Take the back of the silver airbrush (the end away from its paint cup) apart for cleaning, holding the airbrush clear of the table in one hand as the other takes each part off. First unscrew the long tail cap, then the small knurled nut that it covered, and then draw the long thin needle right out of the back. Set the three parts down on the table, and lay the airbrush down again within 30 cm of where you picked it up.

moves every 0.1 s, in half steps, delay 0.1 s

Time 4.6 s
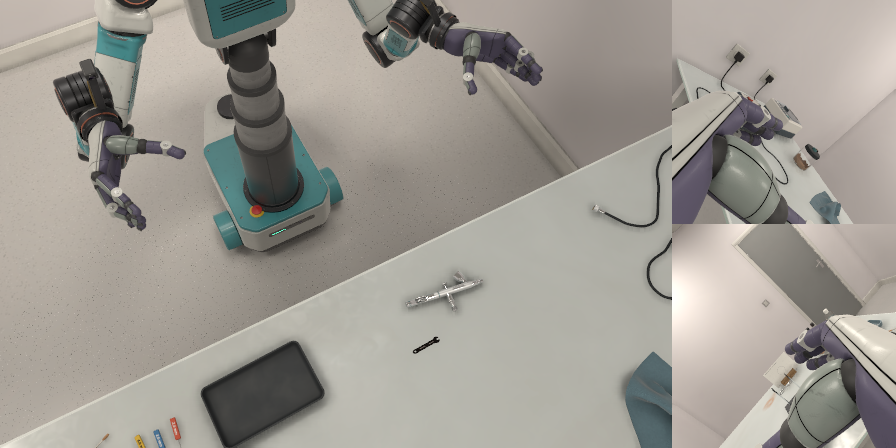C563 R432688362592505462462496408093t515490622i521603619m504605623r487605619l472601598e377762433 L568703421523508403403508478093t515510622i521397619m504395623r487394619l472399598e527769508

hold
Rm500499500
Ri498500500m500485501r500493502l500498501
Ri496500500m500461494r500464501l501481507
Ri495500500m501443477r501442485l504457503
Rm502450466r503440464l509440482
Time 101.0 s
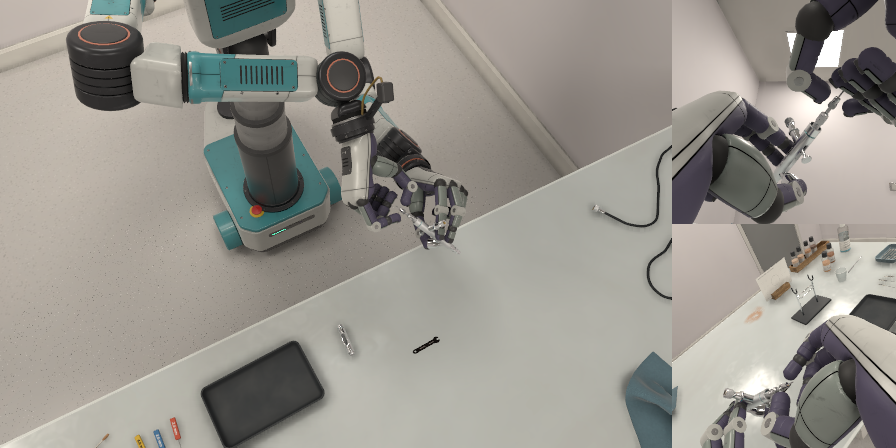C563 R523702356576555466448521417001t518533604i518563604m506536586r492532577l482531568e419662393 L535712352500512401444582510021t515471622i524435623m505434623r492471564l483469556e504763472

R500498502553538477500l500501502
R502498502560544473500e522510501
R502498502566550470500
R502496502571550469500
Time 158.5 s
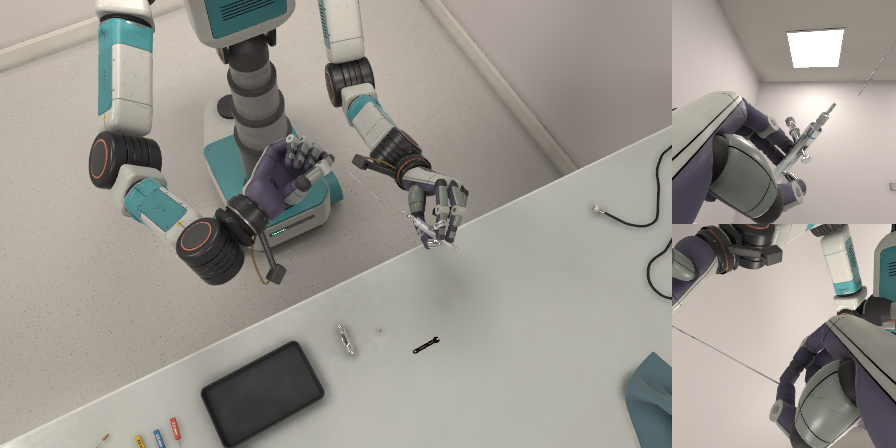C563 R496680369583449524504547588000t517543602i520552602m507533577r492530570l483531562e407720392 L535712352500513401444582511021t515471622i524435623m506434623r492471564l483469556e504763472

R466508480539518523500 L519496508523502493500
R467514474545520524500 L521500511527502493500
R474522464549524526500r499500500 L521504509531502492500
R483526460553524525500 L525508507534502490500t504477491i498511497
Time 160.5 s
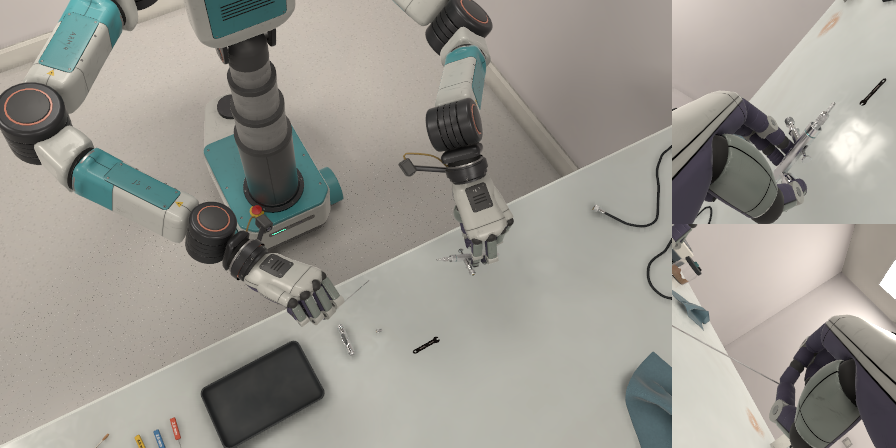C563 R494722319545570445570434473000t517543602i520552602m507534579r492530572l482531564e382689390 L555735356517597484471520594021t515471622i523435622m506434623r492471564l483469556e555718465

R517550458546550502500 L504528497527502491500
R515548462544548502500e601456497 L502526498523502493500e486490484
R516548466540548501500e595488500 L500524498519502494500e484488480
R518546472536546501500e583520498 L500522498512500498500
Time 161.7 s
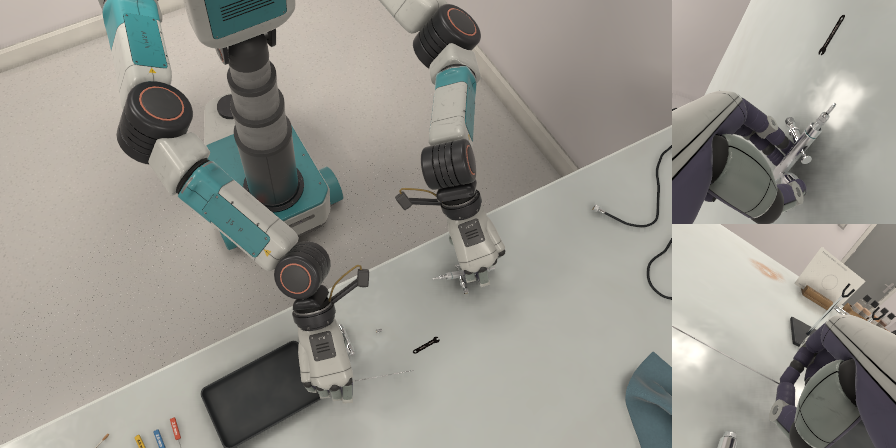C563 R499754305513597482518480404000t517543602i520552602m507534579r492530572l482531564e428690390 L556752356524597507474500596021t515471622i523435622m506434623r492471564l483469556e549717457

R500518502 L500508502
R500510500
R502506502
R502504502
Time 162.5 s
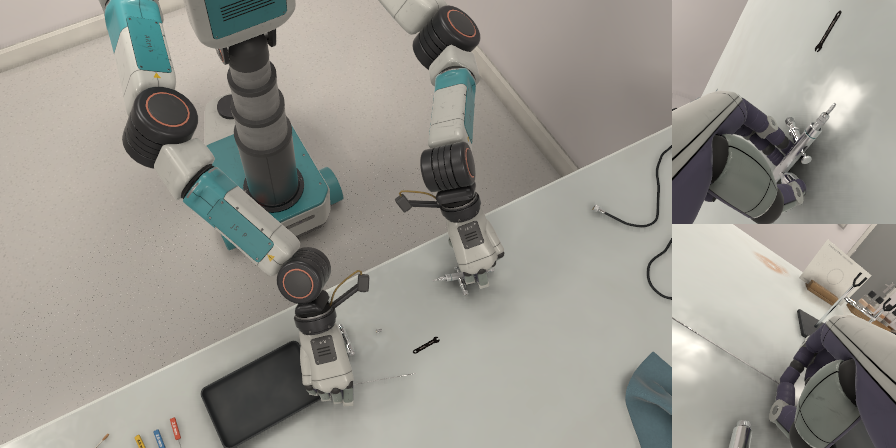C563 R499758305513597481518479404000t517543602i520552602m507534579r492530572l482531564e429693390 L556753356524597507474500596021t515471622i523435622m506434623r492471564l483469556e549718457

Rt500496502i499504501m499501503r500500502l500500503 Lt501500500i500499500m500499500r500500499l500500499
R500500500t500492501i499509502r500501504l500501506 Lt500501500r499500500l499500500
R502500500t499489501i498510502m500501503 L502500502i500499500m500499500r499500500l500500501
Rt500490501i499507502m500501503r500501503l500501502 Lt500501500i500499500m500499500r500500501l501500501
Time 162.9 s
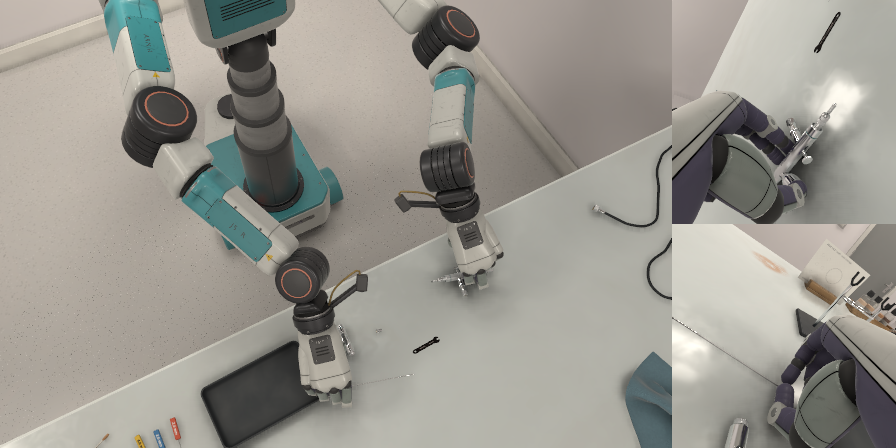C563 R498758305513597481518479404000t517540602i519558603m506535582r492531576l482531568e428693391 L556753356524597507474500596025t515472622i523433623m506433623r492471564l482469556e548718457

R502506502t500490503m500501503l500501502 Li500499500r501500500l501500500
Rt500491503m500501503 Lt500505500i500495500m500495500r500500501l501500501
Rt501492503 Lt500510499i500489500m500492499r500500503l500500502
Rm500500502 Lt500512500i500484500m500490500r499498509l500500508
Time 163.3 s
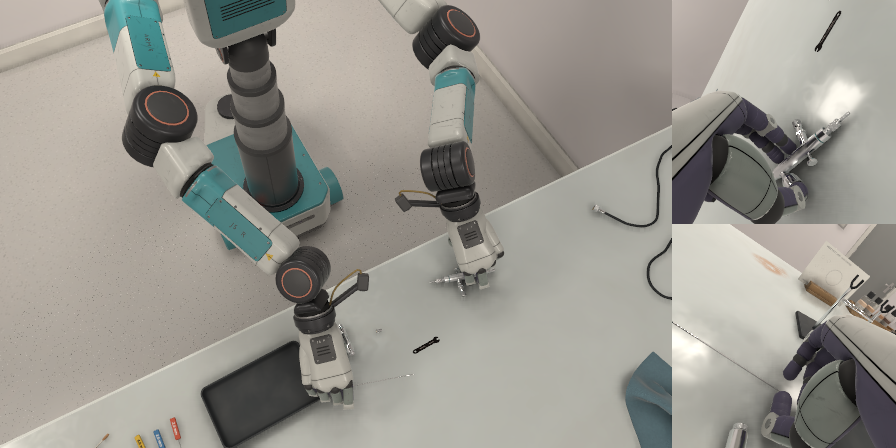C563 R499757305514597482518479404002t517532603i518563605m507536586r492531578l482532570e429693390 L556753356524597507474500596035t515477622i523428623m506428623r492471566l483469557e549718457

R498510502t501494502 Lt500511500i500481499m500490500l500500508
Lt500506500i500485499m500493500r499499506l500499509
Li500497500r500500504
Li500505501r500499503l500498505
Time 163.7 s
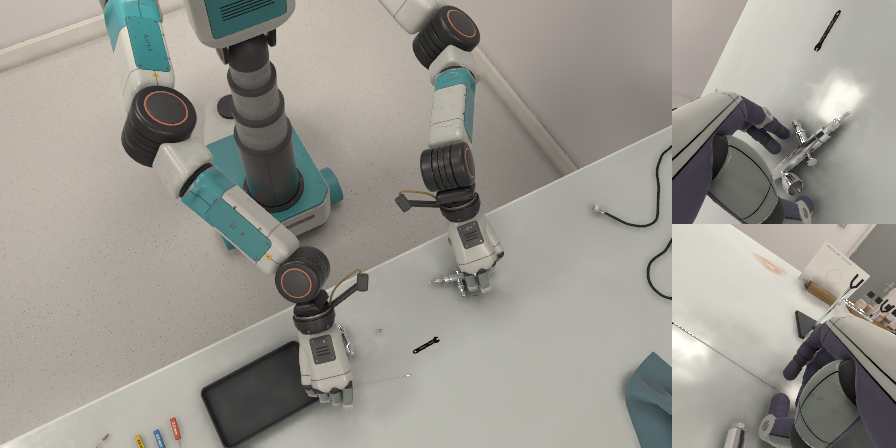C563 R499757305514597482518479404003t518531604i518563605m507536587r492531578l482532570e428693390 L556753356524597507474500596059t515487622i523409622m506418623r492470575l483469566e549718457

R502510502 L500498498i500508501r500499502l500499502
Rt500496501 Ll500499502
Rt499496501 L500498500l500500502
Rt499497501
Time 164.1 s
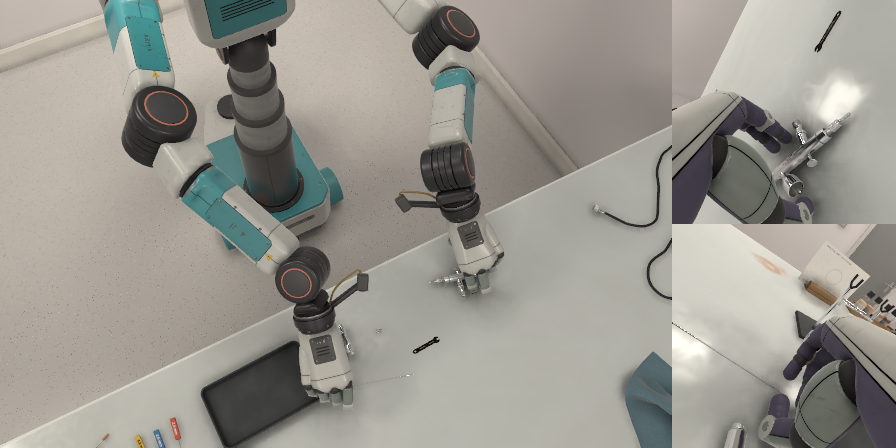C563 R499757305514597482518479404004t518531604i518563605m507536587r492531578l482532570e428693390 L556753356524597507474500596056t515488622i523417623m506417623r492469578l482468569e548718457

hold
R500510502
hold
R500510502t500498501
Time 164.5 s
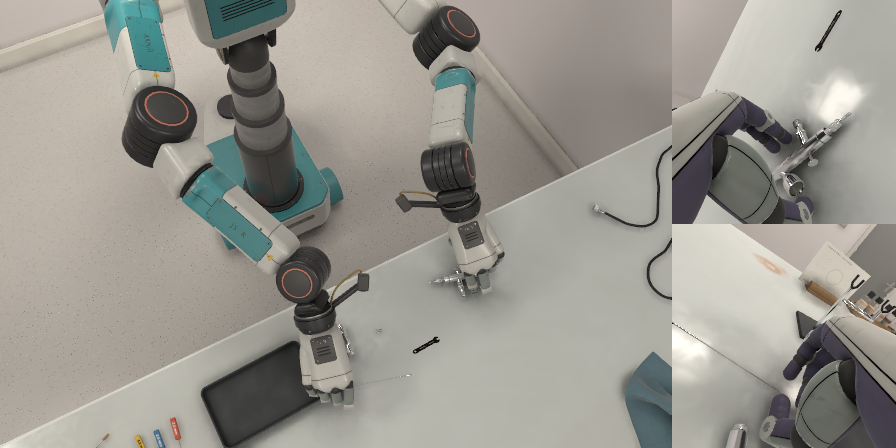C563 R499757305514597482518480404003t517531603i518563605m507536587r492531578l482532570e429693390 L556753356524597507474500596055t515487622i523417623m506417623r492469578l482468570e549718457

L500500500
R498510500t500498500 L498500498
hold
hold
R500496500t500499500 L500486500
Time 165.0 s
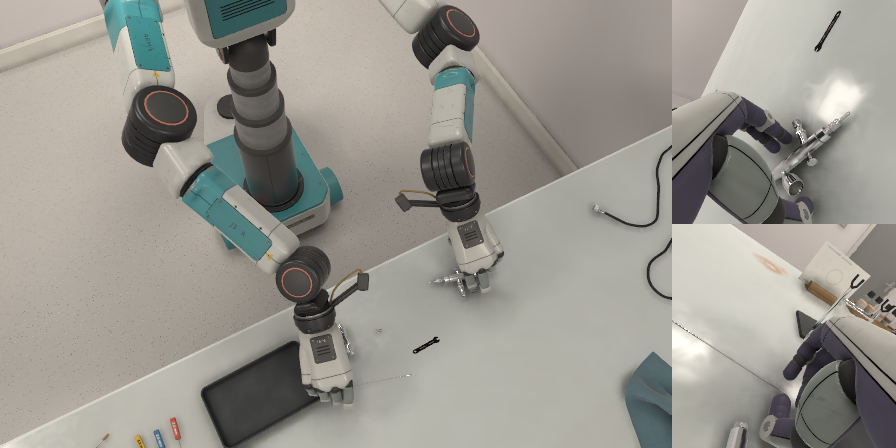C563 R499757305514597482518480404003t517531603i518563605m507536587r492531578l482532570e428693390 L556753356524597507474500596055t515487622i523417623m506417623r492469578l482468570e548718457

R500480502e498480498 L500470502
R498460504t500499500 L499456506
R495444507t500501501 L500448512498500500500
R492442513494500499500t500502501 L500442518492502497500
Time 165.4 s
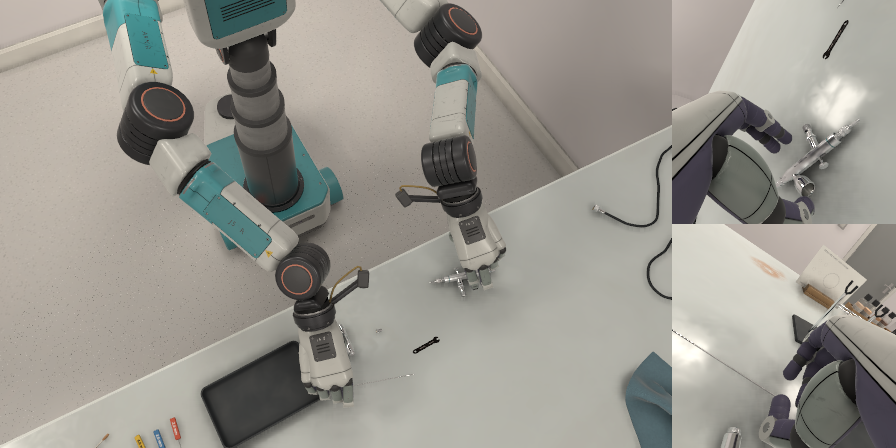C563 R499753305513597481518479404004t517530603i518563605m507536587r492531578l482532570e427689390 L556748356524597507474500596055t515487622i523417623m506417623r492469578l482468570e549716457

R488442519488502498500 L499440524484504496500
R481440526482502496500 L496440534474506495500
R474442531476502495500 L494444544469508492500e549510563
R473450535474502495500 L496450548465508490500
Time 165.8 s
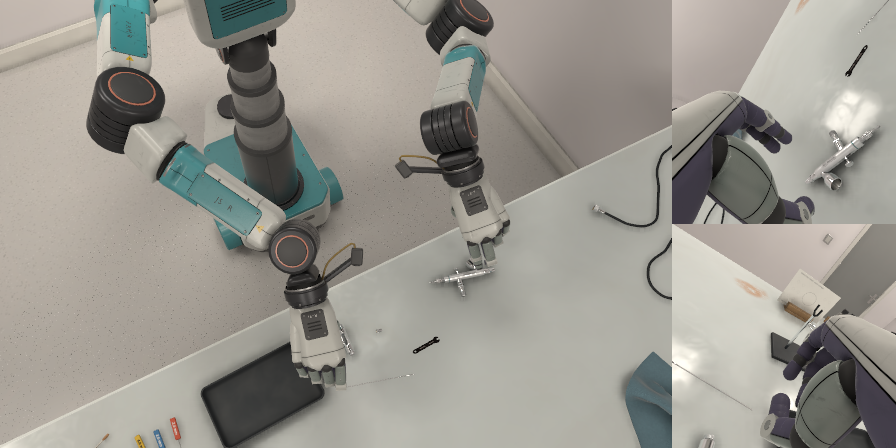C563 R495740309515595473516471406003t517532604i518563605m507536587r492531578l482532570e418679389 L555735361527596494477512596055t515487622i523417623m506417623r492469578l482468570e556715464

R475458537472502494500e438490498 L497458552463510491500
R473464539472502494500e442500499 L495466552465510492500
R473468537474502495500e456498500 L494472550467508490500
R476476531478502495500e467494502 L495478542471508492500
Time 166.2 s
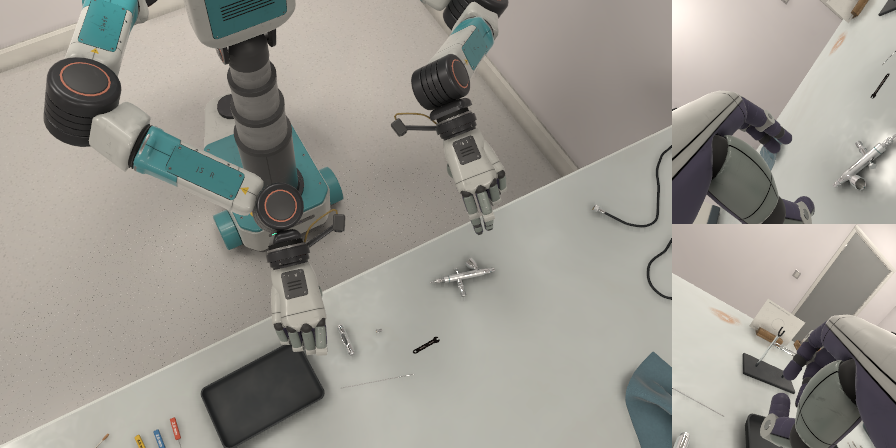C563 R489730316518587453513451414002t517532604i518563605m507536587r492531578l482532570e404675389 L554725371533588466486540591055t515487622i523417623m506417623r492469578l482468570e566720481

R481486526484502496500 L496486534478506495500
R488492515 L497492520488504497500
R494500503498500500500 L497500506
L500500498
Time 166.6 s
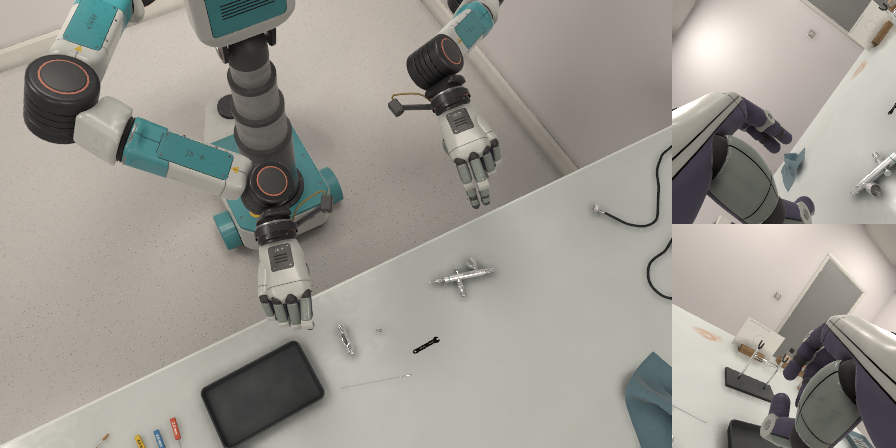C563 R485726321520580443510440420002t517532604i518563605m507536587r492531578l482532570e398674389 L553721378535580450492555583055t515487622i523417623m506417623r492469578l482468570e569723493

hold
hold
hold
R502500500
hold
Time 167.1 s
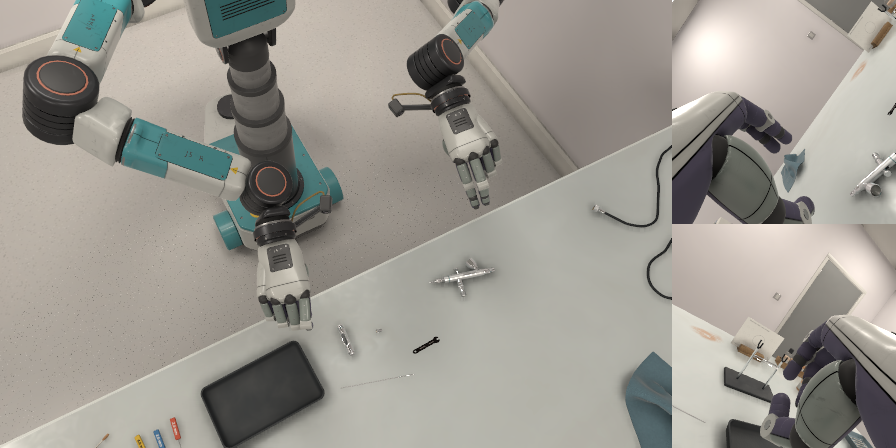C563 R485726321520579443510440421002t517532604i518563605m507536587r492531578l482532570e398674389 L554721377535580450492555583055t515487622i523417623m506417623r492469578l482468570e569722492

hold
hold
hold
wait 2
R498498502
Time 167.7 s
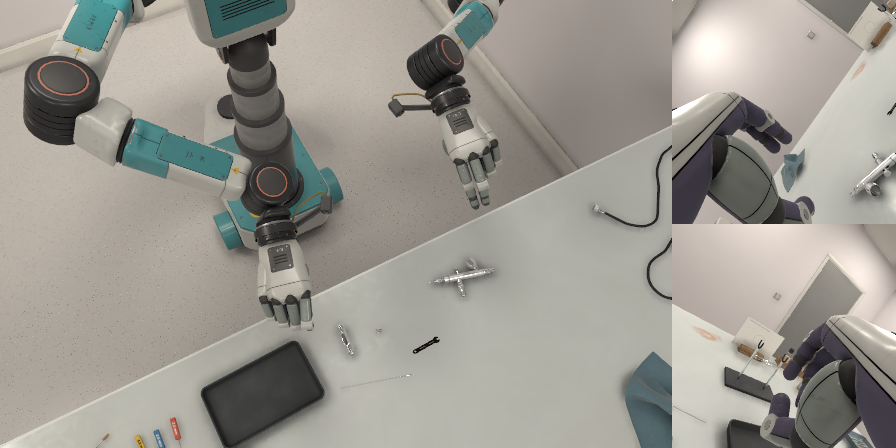C563 R486726321520580443510440421002t517532604i518563605m507536587r492531578l482532570e398674389 L553721377535580451492555583055t515487622i523417623m506417623r492469578l482468570e569722492

hold
hold
R500500500 L500500500
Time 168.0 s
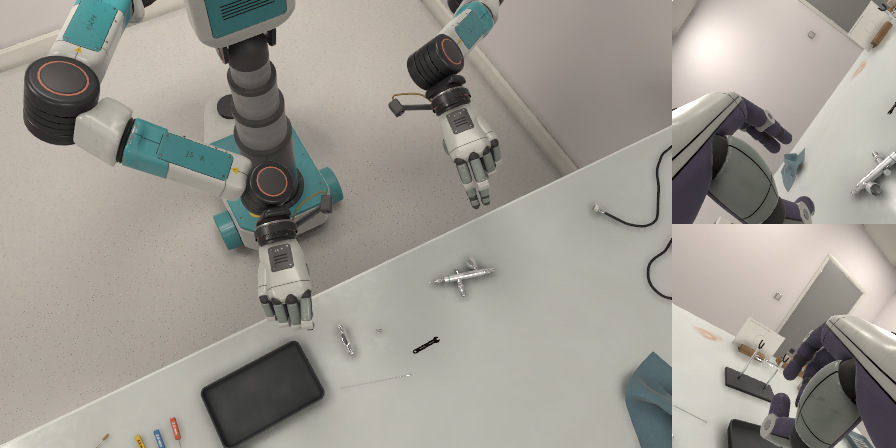C563 R486726321520580443511440421002t517532604i518563605m507536587r492531578l482532570e398674389 L554721378535580451492555583055t515487622i523417623m506417623r492469578l482468570e569722493

R498500498 L498500498
hold
hold
hold
hold
R502500502
hold
hold
hold
hold
hold
hold
hold
hold
hold
hold
hold
L500498502
hold
R500500500 L502500500
R502498500
hold
R500498500
hold
hold
R498500502
hold
L500498500
hold
hold
hold
hold
hold
hold
hold
hold
hold
hold
hold
hold
hold
hold
hold
R500500500 L500500500
R498500498 L498500498
R498498500
hold
hold
R500498502
R502498502
hold
hold
hold
hold
hold
hold
hold
hold
hold
hold
hold
hold
hold
R498500500
R502500500 L502500500
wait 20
R496498501
L498498502
R498500500
R500500498 L498500498
R500498500
hold
hold
hold
hold
hold
hold
hold
hold
hold
hold
hold
hold
hold
hold
hold
hold
L499498504
R502500502
R502500500
hold
hold
hold
L500498500
L498498500
hold
hold
hold
R500498500 L500498502
done
